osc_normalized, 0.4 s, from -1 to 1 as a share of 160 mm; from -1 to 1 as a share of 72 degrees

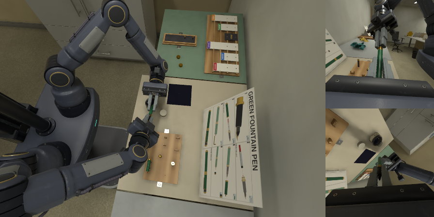R 452 71 197, 0 82 -57, -76 37 53, 9. L 452 130 166, 0 -100 0, -100 0 0, 13. Base. Camera 575 -185 895, -9 40 -91, 99 14 -4

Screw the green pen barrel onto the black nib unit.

[0.001, -0.001, 0.001, -0.004, 0.389, -0.270, 0.90, 0.000, 0.000, 0.000, 0.000, 0.000, 0.000, 0.85, 0.000, 0.000, 0.000]
